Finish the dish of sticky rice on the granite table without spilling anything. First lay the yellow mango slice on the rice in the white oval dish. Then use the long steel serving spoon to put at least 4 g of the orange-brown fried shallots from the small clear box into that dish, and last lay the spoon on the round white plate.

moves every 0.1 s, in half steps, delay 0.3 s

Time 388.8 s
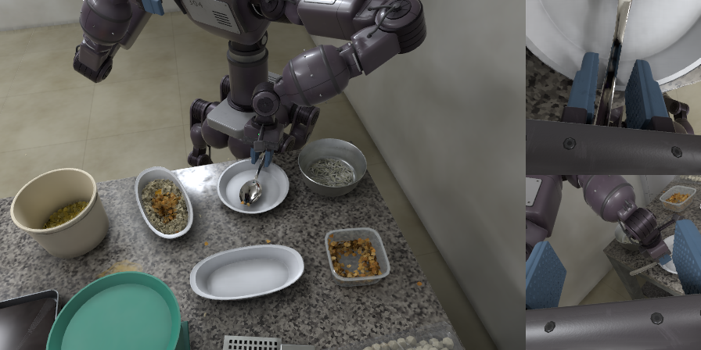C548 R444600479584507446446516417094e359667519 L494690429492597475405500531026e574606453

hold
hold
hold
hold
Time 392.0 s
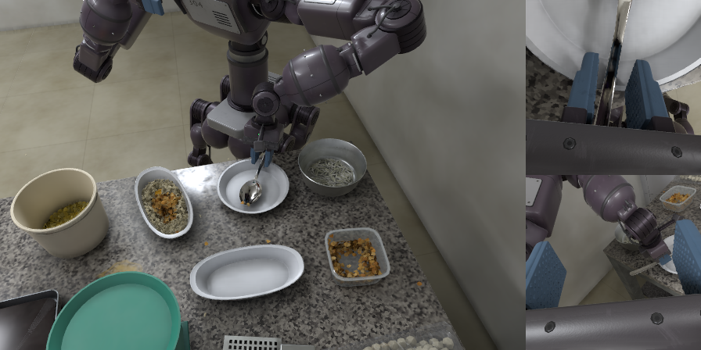C548 R444600479584507446446516417094e359667519 L494690429492597475405500531026e574606453

hold
hold
hold
hold
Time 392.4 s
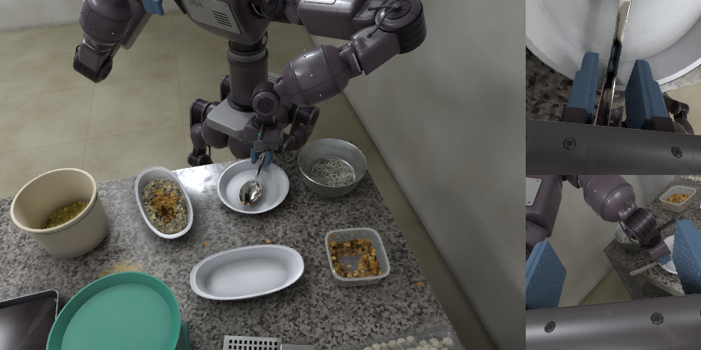C548 R444600479584507446446516417094e359667519 L494690429492597475405500531026e574606453

hold
hold
hold
hold
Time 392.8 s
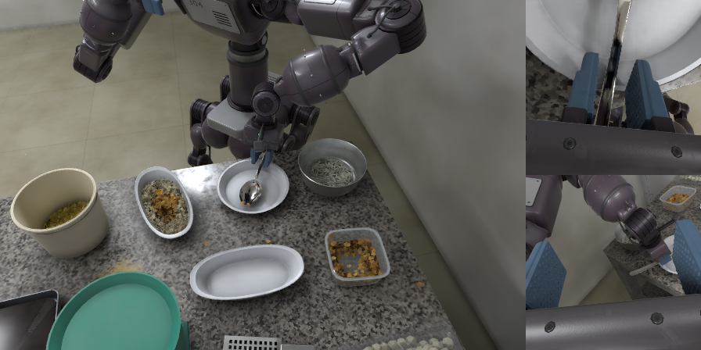C548 R444600479584507446446516417094e359667519 L494690429492597475405500531026e574606453

hold
hold
hold
hold
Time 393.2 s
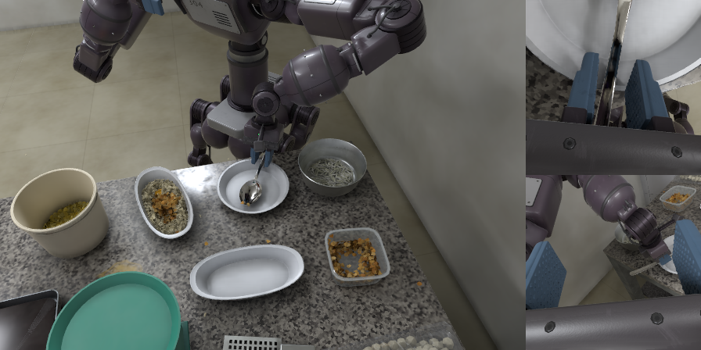C548 R444600479584507446446516417094e359667519 L494690429492597475405500531026e574606453

hold
hold
hold
hold
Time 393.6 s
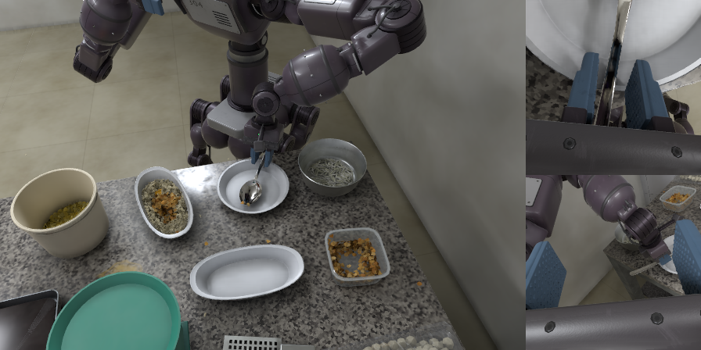C548 R444600479584507446446516417094e359667519 L494690429492597475405500531026e574606453

hold
hold
hold
hold
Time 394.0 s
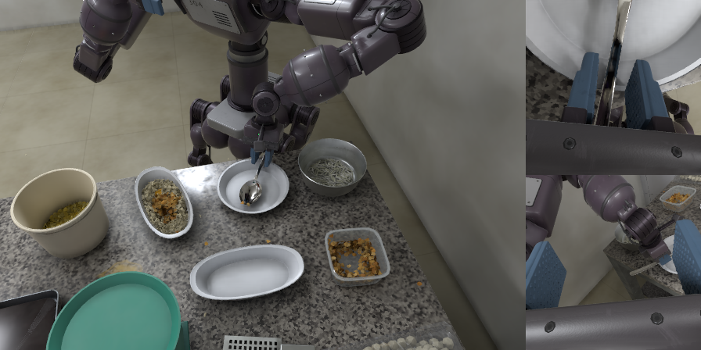C548 R444600479584507446446516417094e359667519 L494690429492597475405500531026e574606453

hold
hold
hold
hold
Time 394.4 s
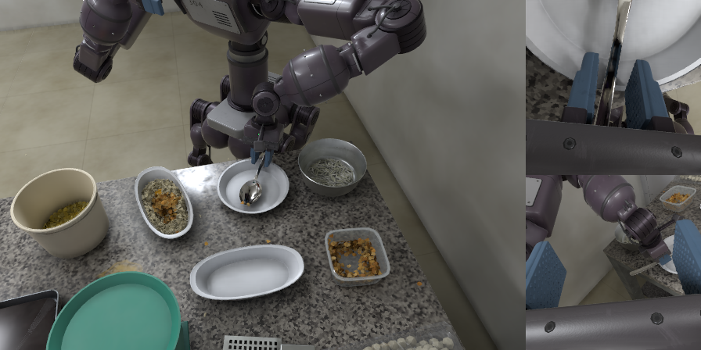C548 R444600479584507446446516417094e359667519 L494690429492597475405500531026e574606453

hold
hold
hold
hold
